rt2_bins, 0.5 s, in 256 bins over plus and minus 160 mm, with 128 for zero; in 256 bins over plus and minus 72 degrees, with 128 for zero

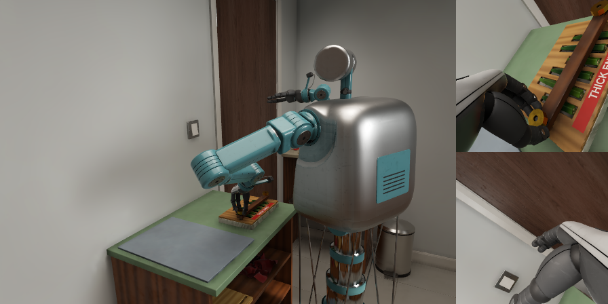R 464 -28 507, 37 93 -3, 90 -37 -23, 96, tips 15 -12 123, 21 106 124, 4 106 125. L 316 272 70, 0 0 -100, -100 -3 0, 25, tips 15 -25 125, 24 -65 126, 7 -65 126. Base. Camera -719 957 615, 83 -51 -23, -53 -85 -4

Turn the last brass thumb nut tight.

0 128 128 128 128 128 128 0 128 128 128 128 128 128 128 128 128 127 128 127 128 129 86 235 129 121 126 127 131 127 127 130 127 128 128 128
